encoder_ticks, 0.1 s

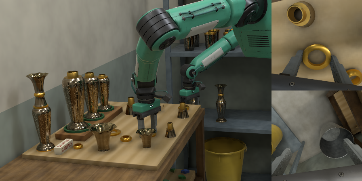R joints 64 26 -105 82 -112 62 -116, 561 -127 746, 0 0 -100, 0 100 0, 110. L joints 36 87 -78 122 62 -57 44, 338 452 850, 0 0 -100, -2 100 0, 58. Torso joints 738. Base. Camera -692 1599 1394, 67 -71 -24, -74 -67 -6
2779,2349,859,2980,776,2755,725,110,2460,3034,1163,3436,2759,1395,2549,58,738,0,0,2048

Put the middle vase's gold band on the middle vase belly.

2779,2349,859,2980,776,2755,725,110,2461,3035,1164,3439,2760,1393,2551,48,738,0,0,2048
